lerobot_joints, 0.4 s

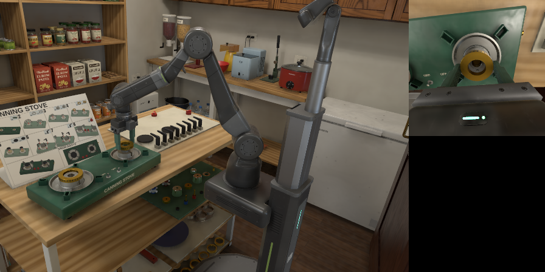R joints -39 37 83 0 60 33, 495 272 122, 0 0 -100, 11 -99 0, 69. Torso joints 505. Base. Camera -493 1019 732, 55 -72 -42, -78 -63 7
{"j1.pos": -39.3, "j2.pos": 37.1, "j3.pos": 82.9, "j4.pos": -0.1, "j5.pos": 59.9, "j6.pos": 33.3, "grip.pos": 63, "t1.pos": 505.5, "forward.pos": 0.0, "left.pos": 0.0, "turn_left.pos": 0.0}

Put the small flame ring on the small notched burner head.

{"j1.pos": -39.4, "j2.pos": 37.8, "j3.pos": 83.9, "j4.pos": -0.4, "j5.pos": 57.8, "j6.pos": 33.0, "grip.pos": 54, "t1.pos": 505.5, "forward.pos": 0.0, "left.pos": 0.0, "turn_left.pos": 0.0}
